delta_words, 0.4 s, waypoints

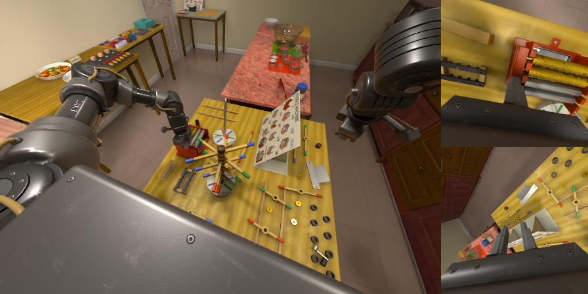R 392 340 305, 42 86 28, -60 49 -63, 26. L -190 658 480, 0 100 0, 32 0 95, 0. Base. Head 22 54. Camera 759, 0 81 59, 100 0 0

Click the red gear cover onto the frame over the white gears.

R left 1 L left 3 down 3 tipaway 0 B500500500
